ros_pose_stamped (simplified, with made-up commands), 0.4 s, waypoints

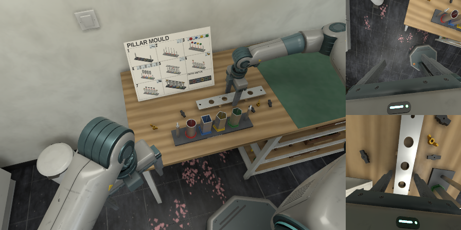R 587 -262 23, 0 0 -100, -91 41 0, 78. L 402 358 330, 0 0 -100, 0 -100 0, 128. Base. Camera 206 358 897, 46 -31 -83, -61 -79 -5
right_pose: {position: {x: 0.5873, y: -0.2616, z: 0.0230}, orientation: {x: -0.544, y: 0.839, z: -0.002, w: 0.000}}
right_gripper: {position: 0.0782}
left_pose: {position: {x: 0.4019, y: 0.3584, z: 0.3300}, orientation: {x: -1.000, y: 0.000, z: 0.001, w: 0.000}}
left_gripper: {position: 0.1280}
base: {forward: 0.0000, left: 0.0000, turn_left: 0.000}

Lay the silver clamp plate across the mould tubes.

right_pose: {position: {x: 0.5865, y: -0.2576, z: 0.0311}, orientation: {x: -0.544, y: 0.839, z: -0.002, w: 0.000}}
right_gripper: {position: 0.0456}
left_pose: {position: {x: 0.4020, y: 0.3584, z: 0.3300}, orientation: {x: -1.000, y: -0.001, z: 0.002, w: 0.000}}
base: {forward: 0.0000, left: 0.0001, turn_left: 0.000}
